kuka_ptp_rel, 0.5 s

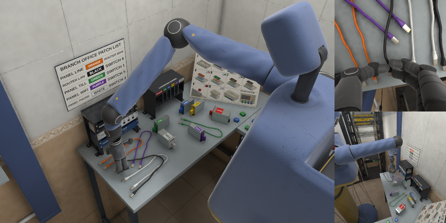R joints 97 -6 -128 89 -51 8 21, 678 193 28, -1 0 -100, -96 26 1, 1, tips 0 -13 160, 15 6 157, -15 13 161. Torso joints 895. Base. Camera -125 637 1205, 54 -51 -67, -69 -73 1

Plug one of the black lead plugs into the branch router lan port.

PTP_REL {A1 -1.19, A2 -0.57, A3 -0.09, A4 -1.11, A5 -0.04, A6 -0.78, A7 -5.27}
GRIP(0.0)
SET_torso({t1 -2.9})
